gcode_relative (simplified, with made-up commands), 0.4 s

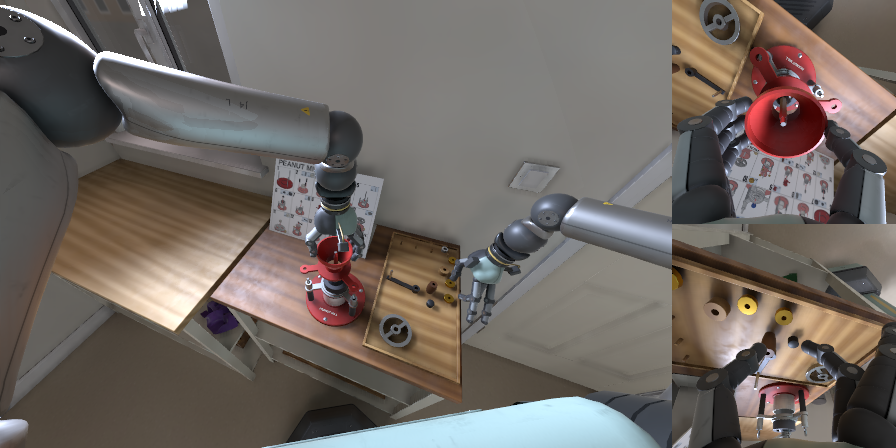R 422 -416 96, 4 25 -97, -99 10 -1, 40, tips 0 -30 145, 23 102 129, 0 28 147, -23 102 129. L 482 -56 252, 1 0 -100, 3 100 0, 85, tips 0 54 145, 23 -43 147, 0 -49 147, -23 -43 147. Base. Camera 136 -13 698, 70 -9 -71, -13 -99 0

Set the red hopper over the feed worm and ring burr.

T1 G91 G1 X-0.3 Y-0.2 Z0.1 A0.0 B0.0 C0.0 S40.4
T2 G91 G1 X-0.1 Y-0.5 Z-27.7 A0.0 B0.0 C0.0 S70.4
